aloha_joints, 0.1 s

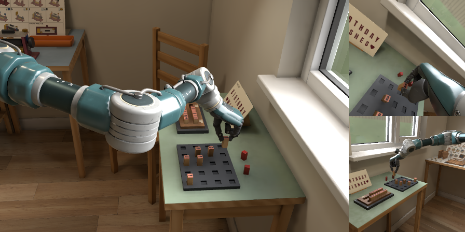R joints 72 69 -83 91 47 -65 73, 585 -434 95, 0 0 -100, 77 -64 0, 3, tips 15 34 124, 16 61 125, 7 44 67, -10 40 59, -21 40 54. Torso joints 671. Base. Camera -125 -894 687, 61 59 -53, 71 -71 3
[1.250, 1.202, -1.447, 1.586, 0.826, -1.139, 1.277, 0.03, 0.015, 0.034, 0.124, 0.016, 0.061, 0.125, 0.007, 0.044, 0.067, -0.010, 0.040, 0.059, -0.021, 0.040, 0.054, 0.671, 0.000, 0.000, 0.000]

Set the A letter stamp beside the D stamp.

[1.311, 1.086, -1.486, 1.562, 0.816, -1.217, 1.337, 0.00, 0.015, 0.041, 0.122, 0.017, 0.054, 0.123, 0.007, 0.044, 0.064, -0.010, 0.041, 0.057, -0.021, 0.041, 0.052, 0.671, 0.000, 0.000, 0.001]
